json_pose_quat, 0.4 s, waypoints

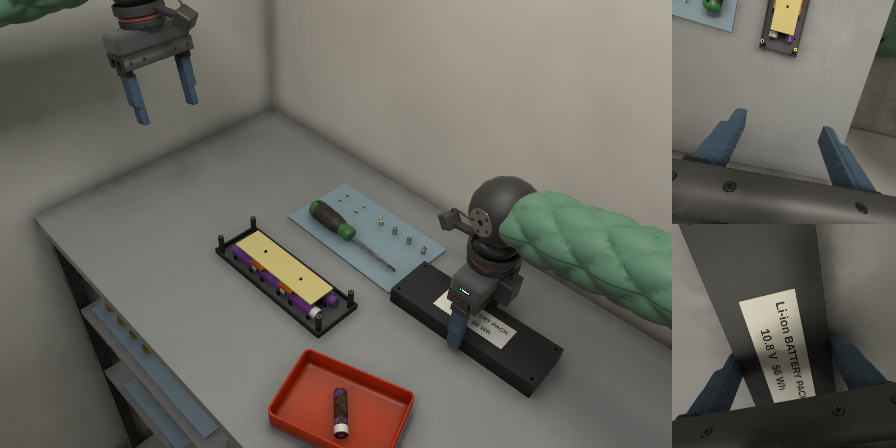R 786 -380 23, 0 0 -100, 82 -57 0, 83. L 944 109 229, -12 -16 -98, -81 58 0, 74. Base. Camera 208 -237 698, 74 8 -67, 14 -99 4
{"right": {"position": [0.786, -0.380, 0.023], "rotation": [0.000, -0.887, -0.461, 0.002], "gripper": 0.083}, "left": {"position": [0.944, 0.109, 0.229], "rotation": [0.091, 0.453, -0.885, 0.046], "gripper": 0.074}, "base": [0.000, 0.000, 0.000]}

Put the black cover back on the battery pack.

{"right": {"position": [0.786, -0.378, 0.037], "rotation": [-0.001, -0.887, -0.461, -0.002], "gripper": 0.077}}
